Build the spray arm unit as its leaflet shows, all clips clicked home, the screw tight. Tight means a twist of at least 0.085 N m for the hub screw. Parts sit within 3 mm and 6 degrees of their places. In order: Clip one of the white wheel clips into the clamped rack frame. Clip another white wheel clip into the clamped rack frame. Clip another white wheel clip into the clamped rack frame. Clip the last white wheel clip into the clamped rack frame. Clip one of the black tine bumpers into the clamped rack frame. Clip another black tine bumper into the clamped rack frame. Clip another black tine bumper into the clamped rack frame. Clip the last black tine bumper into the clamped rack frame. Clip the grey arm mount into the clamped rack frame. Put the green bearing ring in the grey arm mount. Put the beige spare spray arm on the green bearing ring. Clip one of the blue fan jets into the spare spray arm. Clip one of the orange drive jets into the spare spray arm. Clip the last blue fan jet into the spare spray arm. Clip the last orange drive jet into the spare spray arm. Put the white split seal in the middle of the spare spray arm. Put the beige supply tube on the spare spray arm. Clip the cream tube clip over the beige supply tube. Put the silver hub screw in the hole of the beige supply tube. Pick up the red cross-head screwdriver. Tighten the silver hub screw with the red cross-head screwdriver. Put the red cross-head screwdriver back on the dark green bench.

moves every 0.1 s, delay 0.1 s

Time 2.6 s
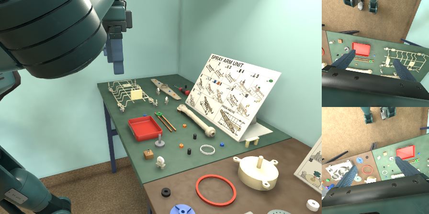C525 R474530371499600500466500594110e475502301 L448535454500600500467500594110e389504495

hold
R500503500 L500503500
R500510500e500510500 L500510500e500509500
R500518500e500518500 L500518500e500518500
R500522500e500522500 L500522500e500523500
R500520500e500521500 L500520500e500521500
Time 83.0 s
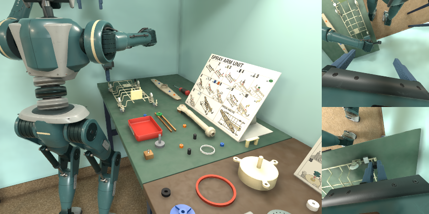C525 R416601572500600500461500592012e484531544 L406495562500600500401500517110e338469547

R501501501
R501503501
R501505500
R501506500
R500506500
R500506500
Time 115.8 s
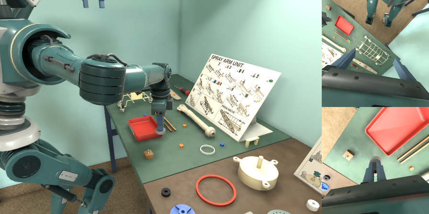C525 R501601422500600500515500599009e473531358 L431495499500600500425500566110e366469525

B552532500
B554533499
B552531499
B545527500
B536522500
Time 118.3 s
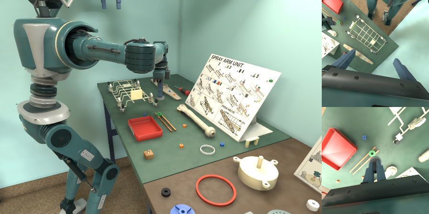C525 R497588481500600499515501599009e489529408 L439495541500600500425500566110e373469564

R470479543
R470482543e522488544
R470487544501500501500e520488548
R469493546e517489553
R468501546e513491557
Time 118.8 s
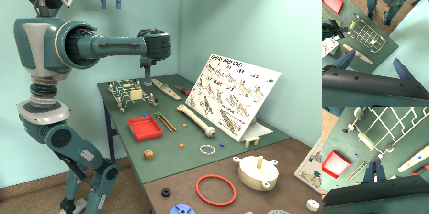C525 R483580502500600499515501599009e499525427 L439495541500600500425500566110e373469564

R468506546
R468509545
R469511545
R469513546
R469513545
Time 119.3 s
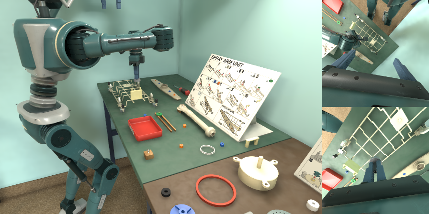C525 R465585529500600499515501599009e502523465 L439495541500600500425500566110e373469564

R469513545
R470512543e483503550
R472512540
R480512530
R487512520
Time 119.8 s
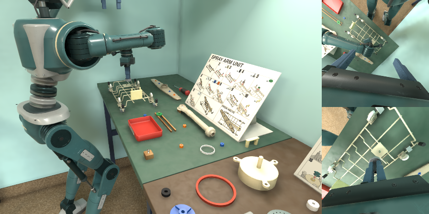C525 R451591550500600499515501599009e494526490 L438495541500600500425500566110e373469564

R494509509
R499506502501500500500
R500503500
hold
R500500500
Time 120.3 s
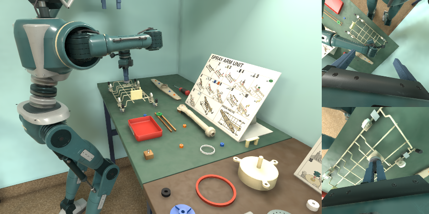C525 R449594552500600500515500599009e492528492 L439495541500600500425500566110e373469564

hold
hold
hold
R500500499
R500500498
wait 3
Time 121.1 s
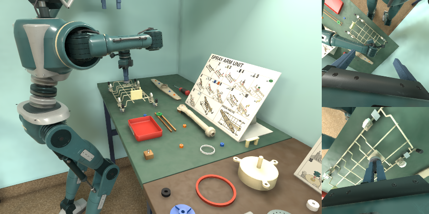C525 R449594551500600500515500599009e493528492 L439495541500600500425500566110e373469564

R500501501
R499503502
R499505502
R499505502
R500505501
R500505500
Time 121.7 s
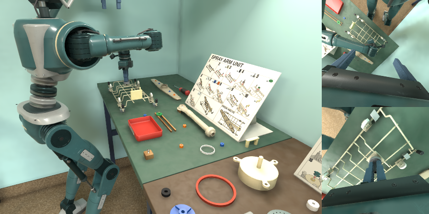C525 R449597552500600500515500599009e492529493 L439495541500600500425500566110e373469564

R500505500
R500505500
R500505500
R500505500
R500505500
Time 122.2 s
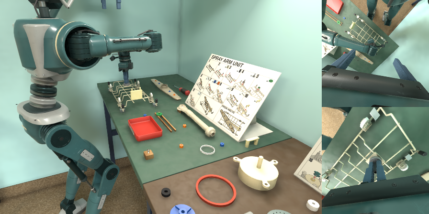C525 R449599552500600500515500599009e492531493 L439495541500600500425500566110e373469564

hold
hold
R500503500501500500515
R500503500501500500511
R500502500
hold
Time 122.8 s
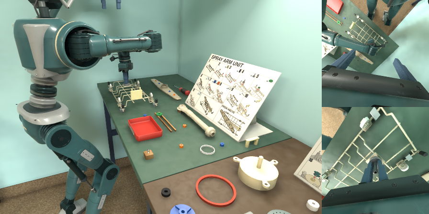C525 R449599552500600500515500599019e492531493 L439495541500600500425500566110e373469564

R500500499
R500497499
R500491499
R500482500
R501476499500500500523
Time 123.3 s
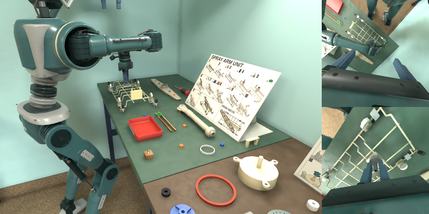C525 R449596552500600500515500599020e492529492 L439495541500600500425500566110e373469564

R504475494
R508477488
R516484476
R523490465
R528495457
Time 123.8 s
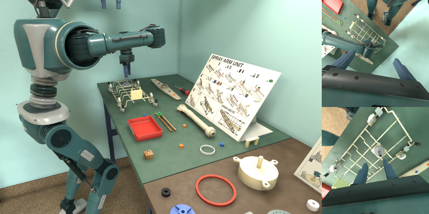C525 R454586545500600500515499599043e495524486 L438495541500600500425500566110e373469564

R530497455
R531499453e513498442
R532499452e508498440
R531499453
R531499453
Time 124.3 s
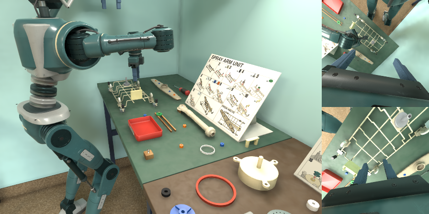C525 R469585521500600501515499599043e503523457 L439495541500600500425500566110e373469564

R531501453
R530505455
R530513455
R529520456
R528524458
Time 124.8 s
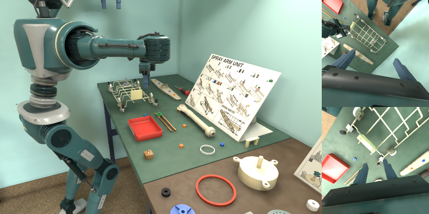C525 R485588497500600501515499599043e499527425 L439495541500600500425500566110e373469564

R527527459
R525528461
R524527464
R518523472
R512519482
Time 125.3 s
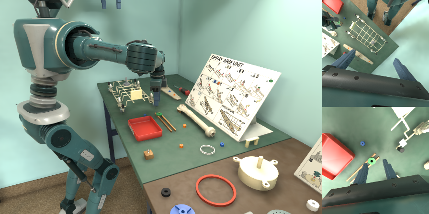C525 R498602476499600501515499599043e487531405 L439495541500600500425500566110e373469564

R506512492
R502507498
hold
hold
hold
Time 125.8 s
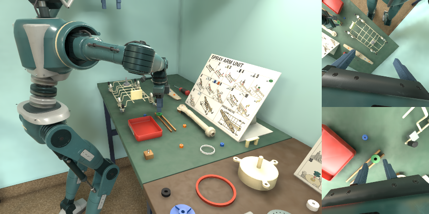C525 R500606473500600501515499599043e485531402 L439495541500600500425500566110e373469564

hold
hold
hold
R500500501
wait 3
R499504500
R498510500499500500500
R498515500
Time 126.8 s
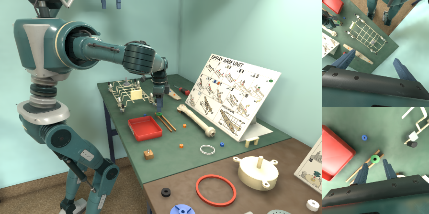C525 R500607473500600501515499599043e486531403 L439495541500600500425500566110e373469564

R498516500
R499513500
R499508500
R500504501
hold
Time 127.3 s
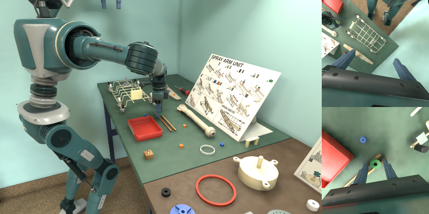C525 R499614473500600500515500599043e487532405 L439495541500600500425500566110e373469564

R500501500
R500501500500500500460
R500501500500500500460
R500501500500500500460
hold
hold
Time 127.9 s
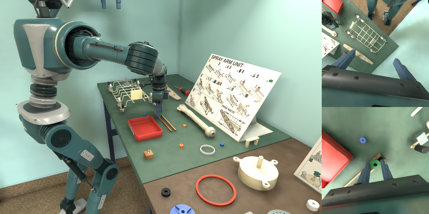C525 R499614473500600500515500599029e488532405 L438495541500600500425500566110e373469564

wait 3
R500497500
R500493500
R500487500
R500482501
R497477504
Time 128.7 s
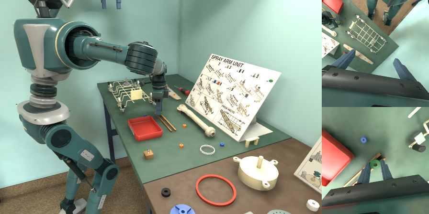C525 R499611474500600500515500599028e487531404 L439495541500600500425500566110e373469564

R493474510500499500500
R487472519500498500500
R482470528500497500500
R478467535500497500500e520493530 Le500499500
R475467538500496500500
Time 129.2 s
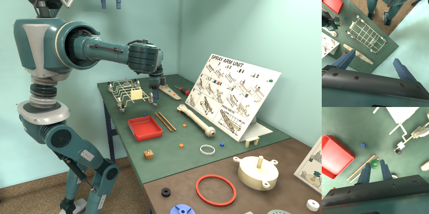C525 R493595483500600500512500599028e492530411 L439495541500600500425500566110e373469564

R474471540500496500500
R473478541500496501500
R472485544500496501500
R470493546500496501500
R469499548501495500500
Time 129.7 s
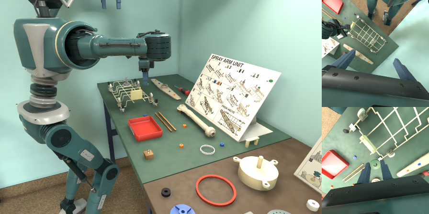C525 R481584502500600499505501600028e500525431 L439495541500600500425500566110e373469564

R469501547501495500500e505494561
R468502547501495500500e500494561
R469502547501496500500e495495559
R469502548501496501500
R469502548501495501500
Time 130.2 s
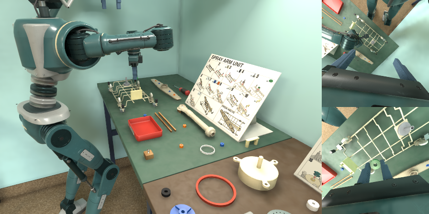C525 R463584530500600499496501600028e501523470 L439495541500600500425500566110e373469564

R470503545501495500500
R473503542501496500500
R479505532501497500500
R486507521
R495507509
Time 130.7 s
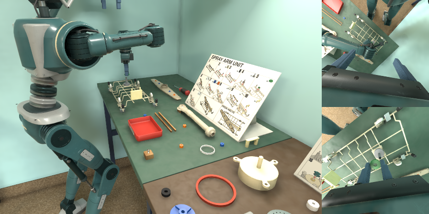C525 R449586551500600500489500599028e493524491 L438495541500600500425500566110e373469564

R499505503
R500503500
hold
hold
hold
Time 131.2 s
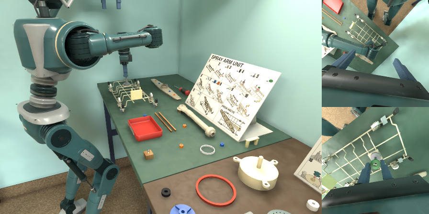C525 R449588552500600500489500599028e492525492 L439495541500600500425500566110e373469564

hold
hold
R501500499
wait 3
R500501501
R500503502
R500505502
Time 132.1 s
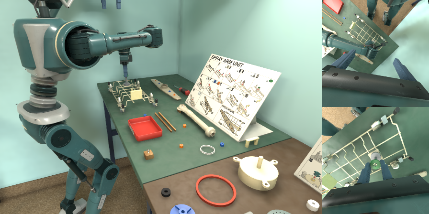C525 R449588552500600500489500599028e493525492 L439495541500600500425500566110e373469564

R500506501
R500506500
R500506500
R500505500
R500505500
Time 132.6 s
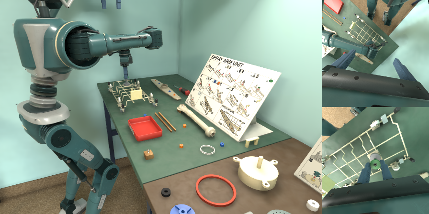C525 R449591552500600500489500599028e492527492 L439495541500600500425500566110e373469564

R500506499
R500506499
R500506500
R500506500
R500506500
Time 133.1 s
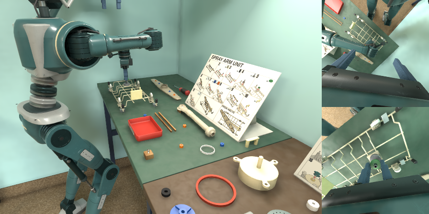C525 R449594552500600500489500599028e492529492 L439495541500600500425500566110e373469564

R500505500
R500505500
R500506500
R500506500
R500506500
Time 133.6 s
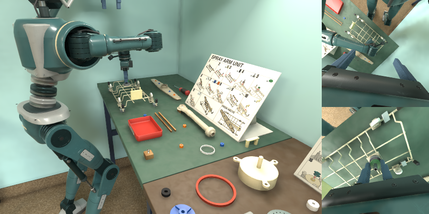C525 R449597552500600500489500599028e492530492 L439495541500600500425500566110e373469564

R500505500
R500505500
R500505500
hold
hold
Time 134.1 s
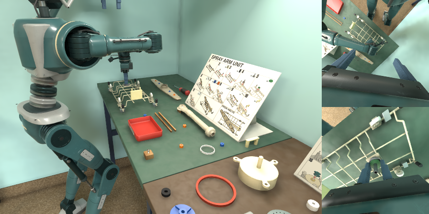C525 R449599552500600500489500599028e492531493 L439495541500600500425500566110e373469564

hold
R500501500500499500514
R500501500500499500511
hold
hold
R500498500
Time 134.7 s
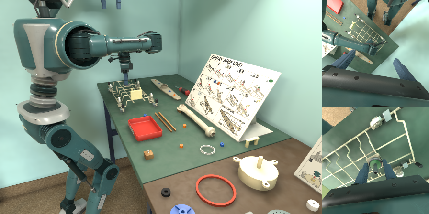C525 R449600552500600500488500599039e492531493 L439495541500600500425500566110e373469564

R500495500
R500492500
R501490500500500500518
R506490502
R513491504
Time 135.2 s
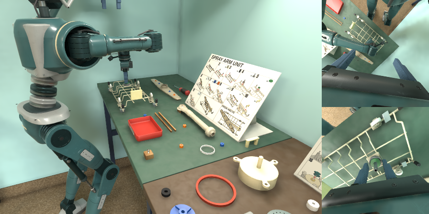C525 R449597552500600500489500599040e492530492 L439495541500600500425500566110e373469564

R525496508
R537500512
R547505515
R551507516
R552509516
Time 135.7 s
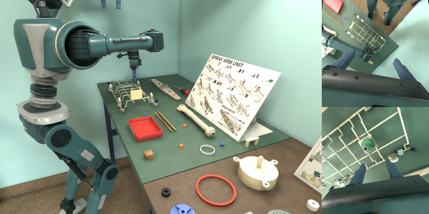C525 R467596558500600500489500599057e494530489 L439495541500600500425500566110e373469564

R553509516500501500500
R552508517
R551508517500500500500
R549509516
R545509514
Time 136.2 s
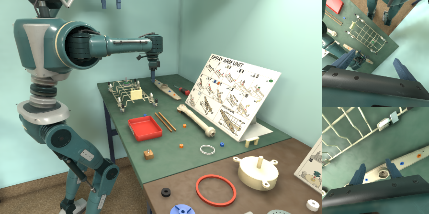C525 R494600566499600500489500599057e491534493 L439495541500600500425500566110e373469564

R534510511500500499500
R521510508
R510508504
R503506502
hold
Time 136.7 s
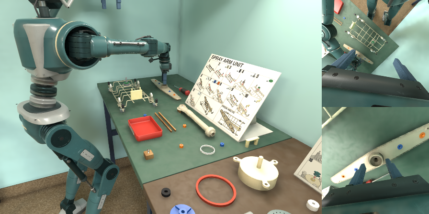C525 R507604570499600500489500599057e487537499 L439495541500600500425500566110e373469564

hold
hold
hold
R500508500
R500515501
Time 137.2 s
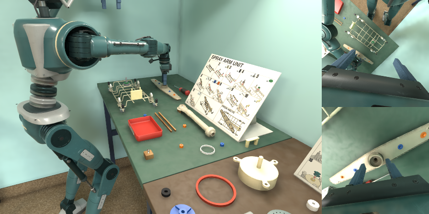C525 R507606570500600500489500599057e487538500 L439495541500600500425500566110e373469564

R500516501
R500511500
R500506500
R500502500
hold
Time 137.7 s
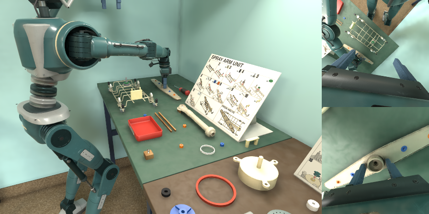C525 R507611571500600500489500599057e485541501 L439495541500600500425500566110e373469564

R500500500500500500460
R500500500500500500460
R500500500500500500460
R500500500500500500460
R500500500500500500490
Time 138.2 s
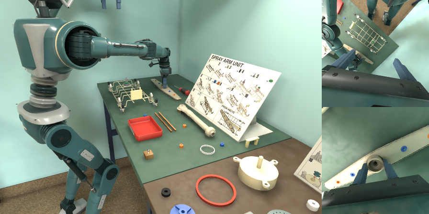C525 R507611571500600500489500599044e485541501 L439495541500600500425500566110e373469564

R500500500500500500490
R500500500500500500490
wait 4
R500496500
R500491500
R500483500
R500477500
R499475500500502500500
